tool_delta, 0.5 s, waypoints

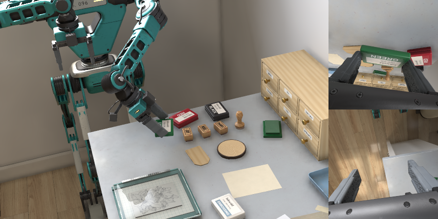R -360 721 1434, 0 100 0, 97 0 26, 94. L -94 885 1278, 62 79 -1, 1 1 100, 83. Camera 957, -5 54 84, 100 10 0

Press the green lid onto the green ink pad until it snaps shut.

R500500500 L328515600505500506483
